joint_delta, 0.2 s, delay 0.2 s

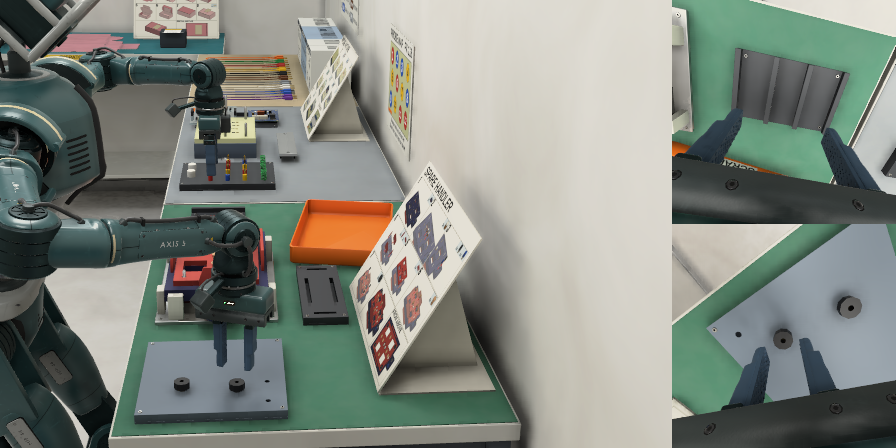R joints 76 77 -85 106 85 -83 -41, 405 -400 55, -1 0 -100, -94 34 1, 34. L joints 84 87 -79 121 92 -94 33, 349 386 138, 1 0 -100, 2 100 0, 86. Torso joints 424. Base. Camera 427 -1732 763, 9 94 -34, 100 -9 2

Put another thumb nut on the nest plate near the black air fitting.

R494497498499495507503500 B500500500
